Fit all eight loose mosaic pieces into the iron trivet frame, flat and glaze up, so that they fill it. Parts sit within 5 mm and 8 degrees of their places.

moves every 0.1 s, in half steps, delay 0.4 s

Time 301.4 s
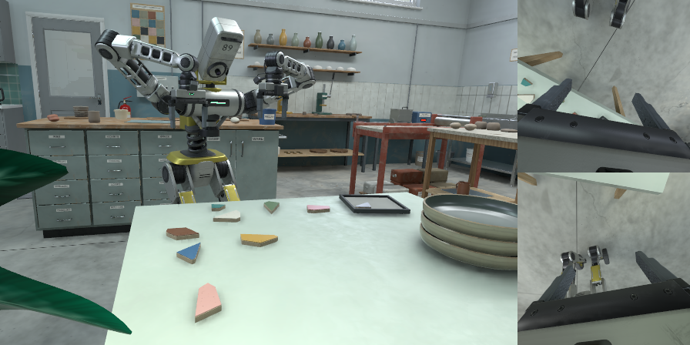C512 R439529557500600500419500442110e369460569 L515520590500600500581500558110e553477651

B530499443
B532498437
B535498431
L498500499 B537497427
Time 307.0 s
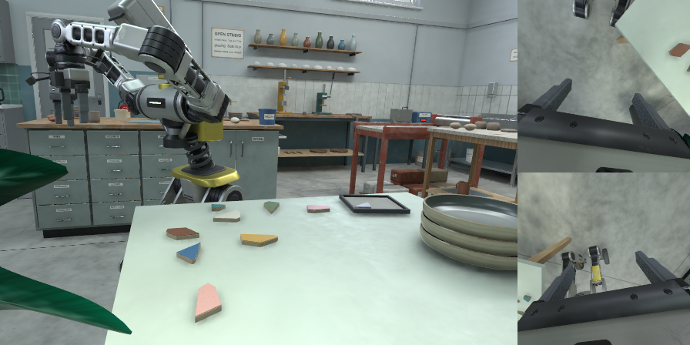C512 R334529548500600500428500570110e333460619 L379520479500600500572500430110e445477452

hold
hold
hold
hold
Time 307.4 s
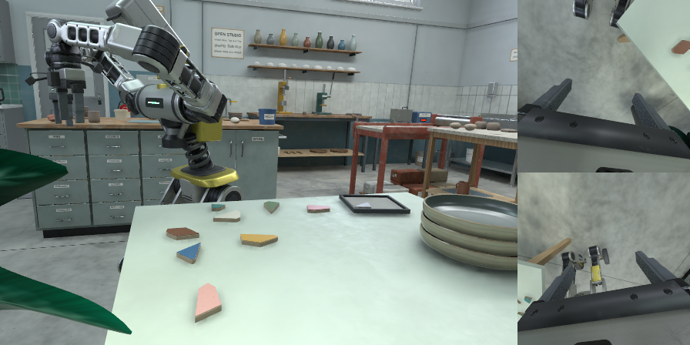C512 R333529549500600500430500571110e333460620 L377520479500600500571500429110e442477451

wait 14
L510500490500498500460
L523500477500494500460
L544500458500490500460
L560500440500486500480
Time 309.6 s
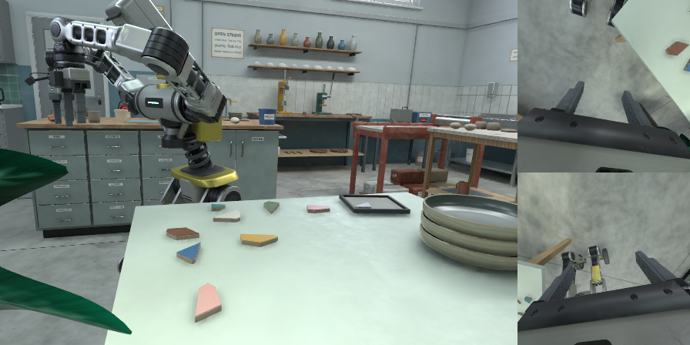C512 R332529549500600500430500571110e333460620 L384520472500600500574500433058e448478448

L588518412500478497500
L588532412500478497500
L588550412498480499500
L589564410498480499500e576542520
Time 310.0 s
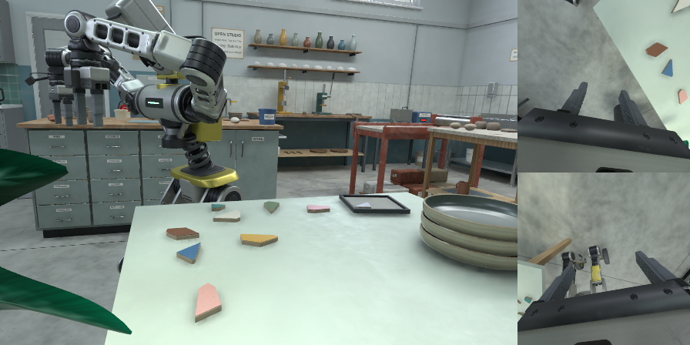C512 R333529549500600500430500571110e333460620 L402520454499600500584501446058e469484445

L588568412500478500500e568538524
L588570412500478500500e560536524
L588572412498478499500
L588572412498478499500
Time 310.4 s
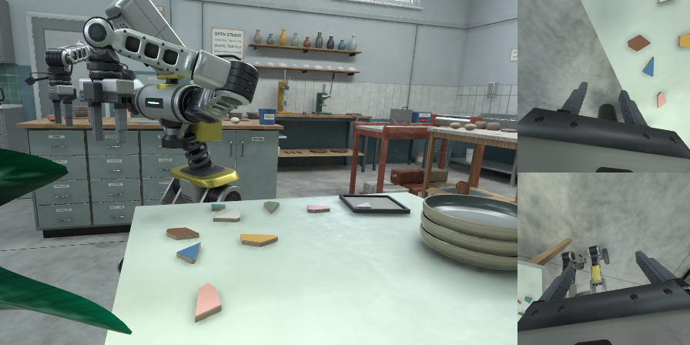C512 R333529549500600500430500571110e333460620 L422529434500600500591500460058e488493446

L588572412498480499500
L589572410498480499500
L588570412498478499500
L588570412497478500500
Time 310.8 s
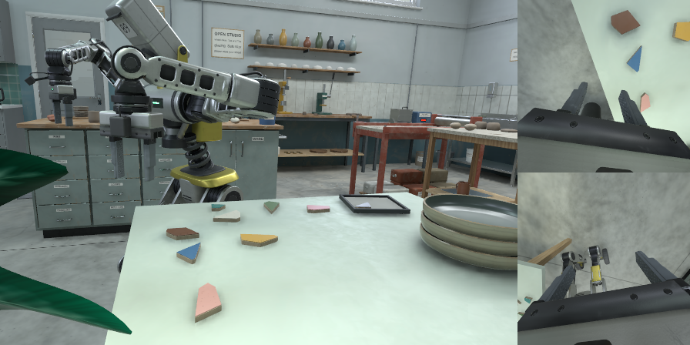C512 R333529549500600500430500571110e333460620 L441544415500600501597500476058e501501451

L587572410497480500500
L583570412498480499500
L571562424498482499500
L556552440497486500500
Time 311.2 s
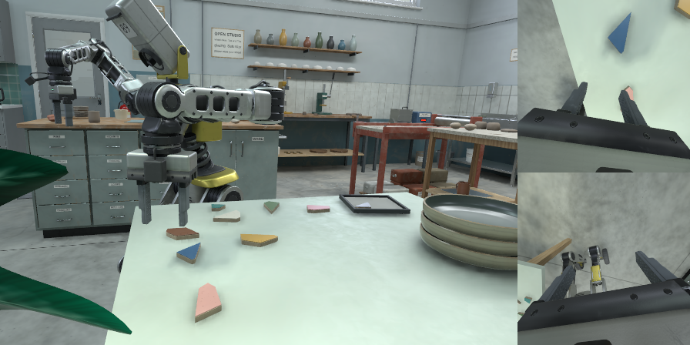C512 R333529549500600500430500571110e333460620 L461560396500600501600500492058e504505453

L532536459497490500500
L513522477
L502510488
hold
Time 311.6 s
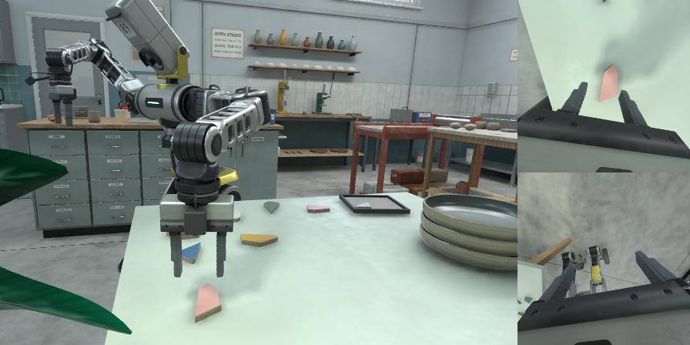C512 R332529549500600500430500571110e333460620 L479575379500600501600500506058e496508448

hold
hold
hold
hold
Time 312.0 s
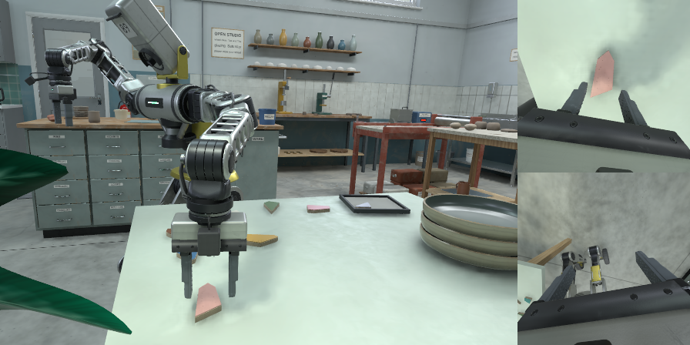C512 R332529549500600500430500571110e333460620 L483579374500600500600500509058e488511445

L500510500
L499518502
L497524500
L498524499
L500518500
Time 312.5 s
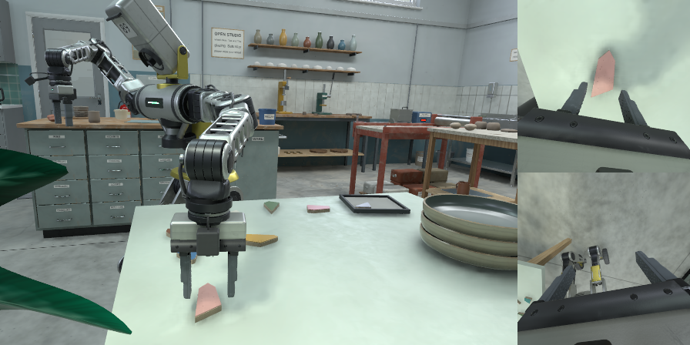C512 R332529549500600500430500571110e333460620 L482579374500600500600500509058e488511445

L500508500499498502473
hold
L500502500500500500500
hold
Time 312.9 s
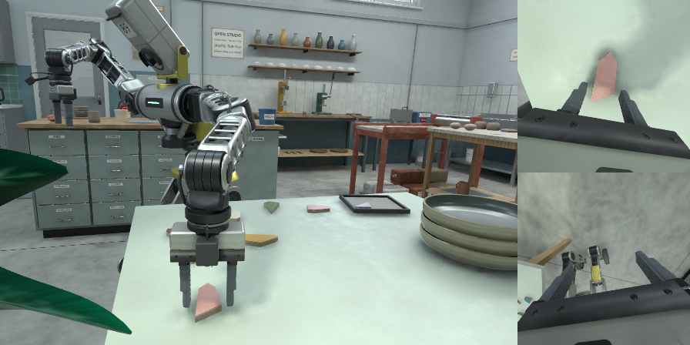C512 R332529549500600500430500571110e333460620 L482584374500600500600500509058e486513445

L502498501
L503482502
L508460509e531470509
L522432527
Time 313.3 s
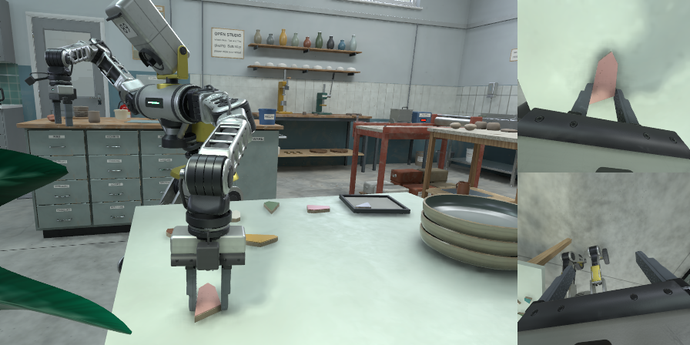C512 R333529549500600500430500571110e333460620 L482585374500600500600500510039e486514445

L540416550
L558430574
L572458593
L580482599
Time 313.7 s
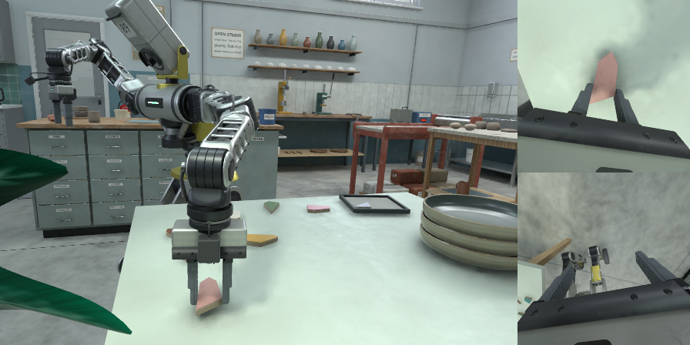C512 R332529549500600500430500571110e333460619 L483581375500600500600500509039e490511446

L580494599e581536595
L571500587
L556502570
L537500547
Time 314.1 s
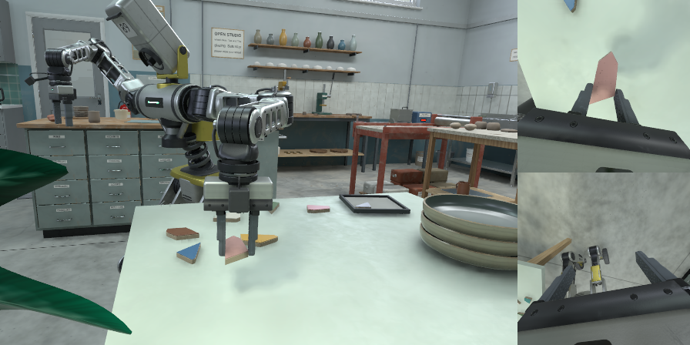C512 R333529549500600500430500571110e333460619 L494566390500600499600500509039e513508460

L520498523
L508500509
hold
hold
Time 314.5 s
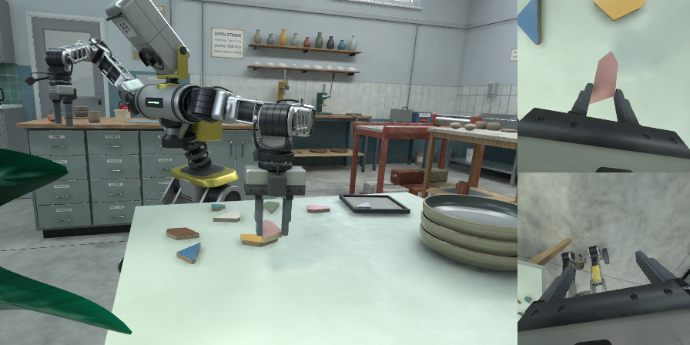C512 R333529549500600500430500571110e333460619 L510566409500600499600500510039e527514479

hold
B499500503
B495500512
B488500526
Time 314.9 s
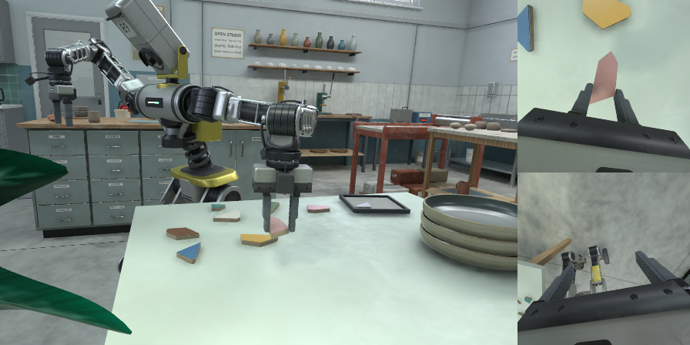C512 R332529549500600500430500571110e333460619 L512566412500600500600500509039e529515482

L503498502 B482499539
R503498500 L505498504 B477499551
B474499560
R501500498 L502500501 B471498567
L502500501 B468498572
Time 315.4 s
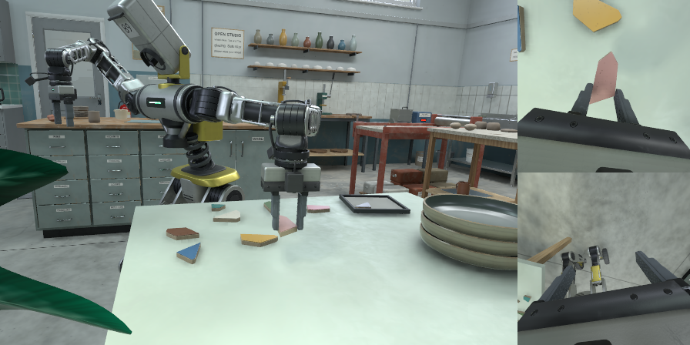C512 R335529546500600500427500568110e333460617 L519566417500600500599500513039e534515487

B467498574
B468498573
B469498570
B472498565
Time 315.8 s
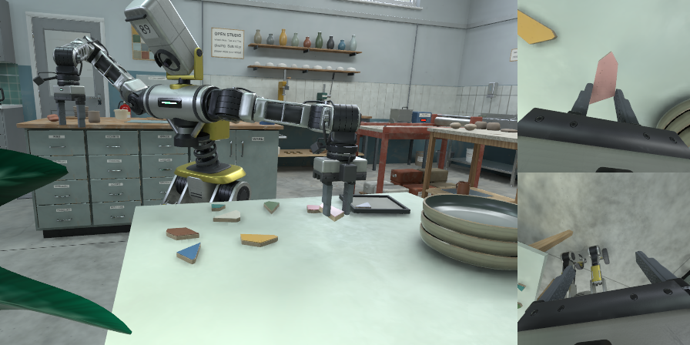C512 R347529538500600500416500554110e332460607 L552566443500600500595500531039e553515516

B475498557
B480499547
B485499535
R498500499 L500500497 B490500522
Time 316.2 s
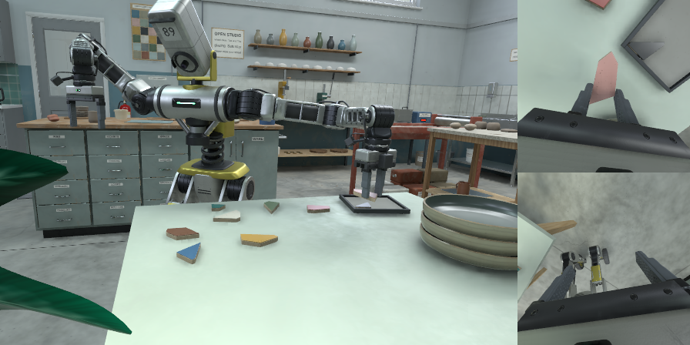C512 R364529530500600500406500534110e334459595 L584566484500600500586500551039e569515555

R497500500 L498500496
L498500496
R498502499
hold
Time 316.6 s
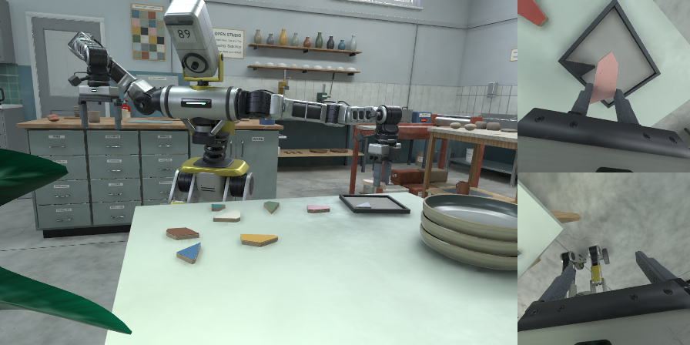C512 R375529528500600500402500520110e336459587 L600566515500600499578501563039e575515582

hold
hold
hold
L500500500500490500500
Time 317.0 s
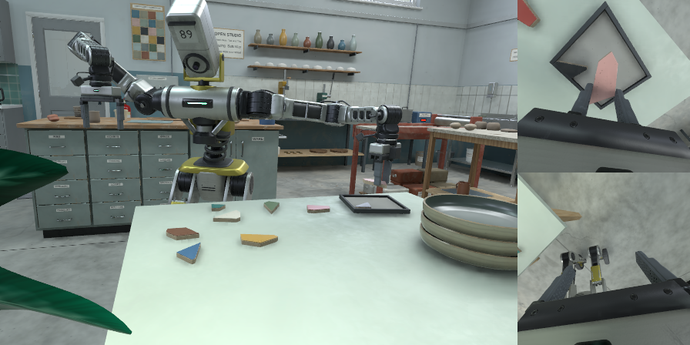C512 R376529528500600500402500519110e336460586 L601566517500600500577500564039e576515584

L500500503500474500500
L501500506500452500500
L502498507500432500500e499504504
L504498508500418500500
L504500508502410501500e498504506
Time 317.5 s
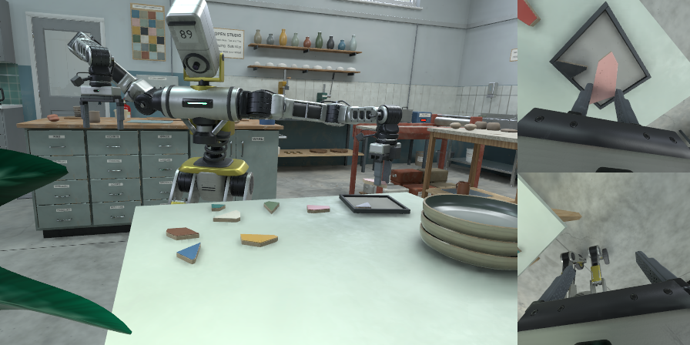C512 R376529528500600500402500519110e336460586 L602566517500600500575500566039e576515585

L503502510502408501500e498508506
L503504510500408500500e497508510
L504508508500406500500e497504510
L504512508500406500500e498506506
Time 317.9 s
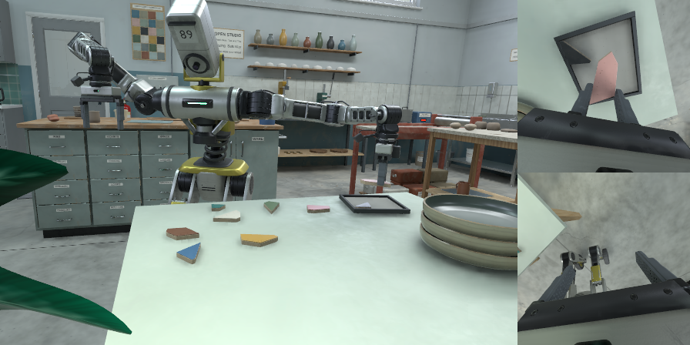C512 R376529528500600500402500519110e336460586 L602566518500600500536500593039e575515586

L504516508500406500500e498508506
L504516508500406500500e498508506
L504516511500406500500e497506510
L504518511500406500500e497506510
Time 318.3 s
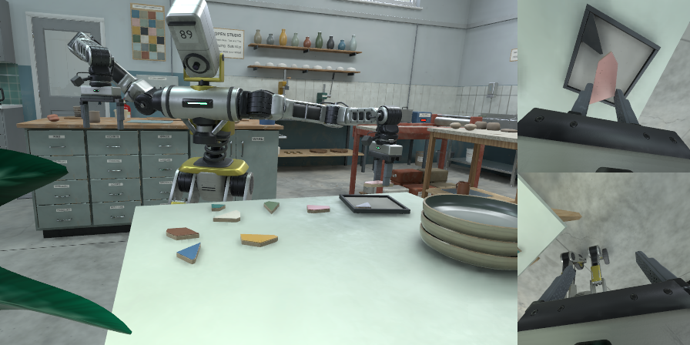C512 R376529528500600500402500519110e336460586 L603567521500600500467500594039e575516587

L504518508500406500500e497510508
L504516508500406500500e497510508
L503516510500408500500e498508506
L503516510500410500500e497508508
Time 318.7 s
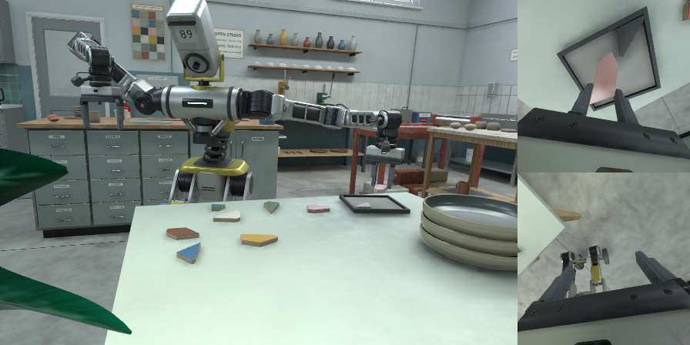C512 R376529528500600500402500519110e336460586 L604570522500600500413500549039e575518588

L502516507501418498500e497506508
L503514505501432498500e498508503
L502508504500456500500
L500504503500476500500
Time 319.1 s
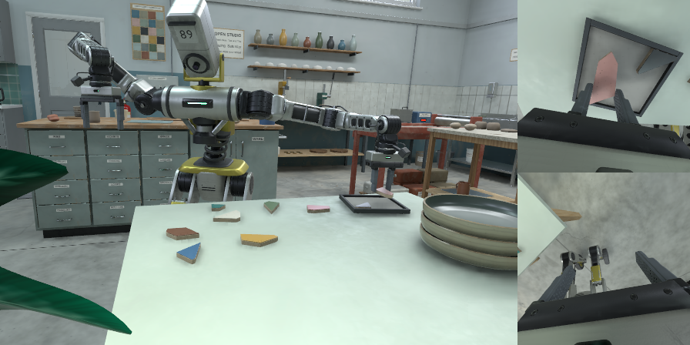C512 R376529528500600500402500519110e336460586 L604574525499600500402499481039e574520590

hold
L500500500500498500500
hold
hold
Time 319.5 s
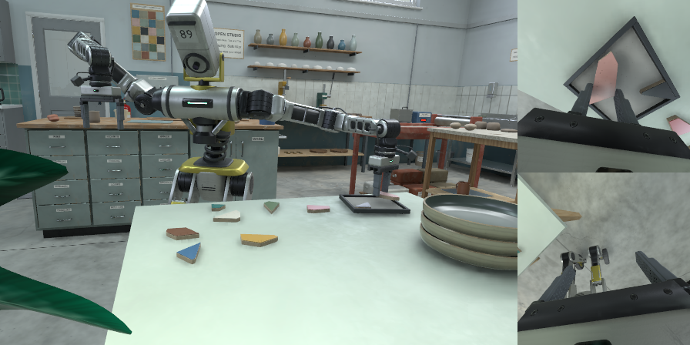C512 R376529528500600500402500519110e336460586 L605577526500600500423500436039e574521591

L497502500
L496504499
L496506499
L498508499
L500510500
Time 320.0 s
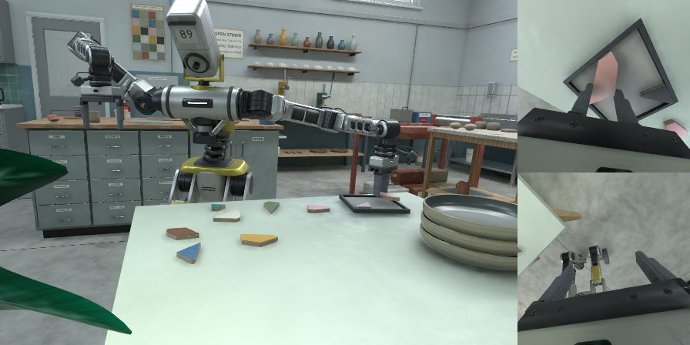C512 R376529528500600500402500519110e336460586 L605577526500600500426500433039e574521591

L502512501
L502512501498500499500
L503510500
hold
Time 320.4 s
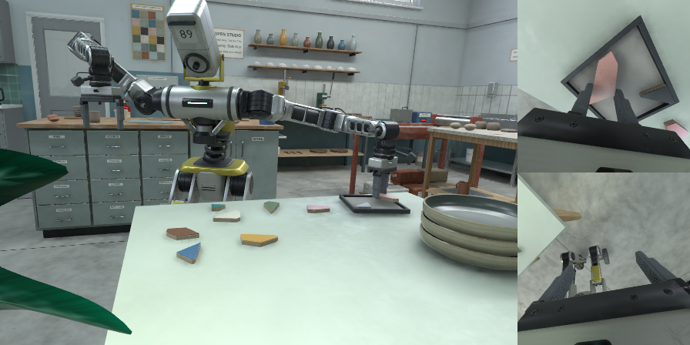C512 R376529528500600500402500519110e336460586 L604579526500600500426500433039e573521591

L500502500
hold
hold
L500500500
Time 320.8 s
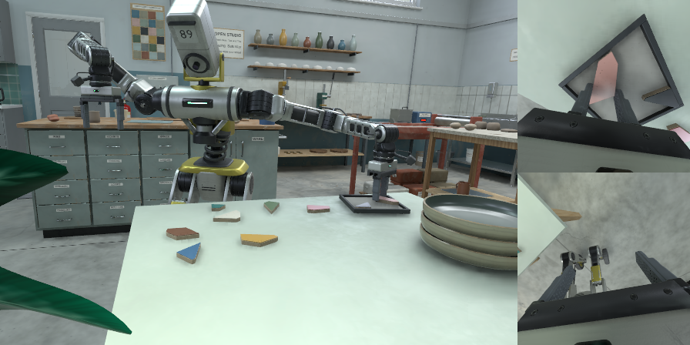C512 R376529528500600500402500519110e336460586 L605581526500600500426500433039e573521591

hold
L500500500500500500510
L500500500500500500506
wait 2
L498498499
L494484498500502500500
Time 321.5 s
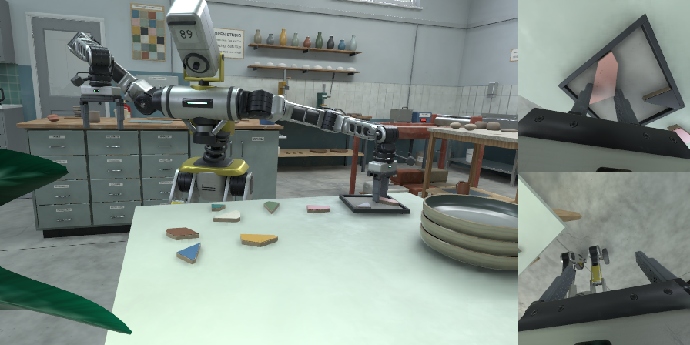C512 R376529528500600500402500519110e336460586 L605582526500600500426500433049e573521591

L484468495500508500500
L462466487500516500500e499500504
L439474477502526501540e500502500
L415486468502538501540e501502496
L397494462500546500523
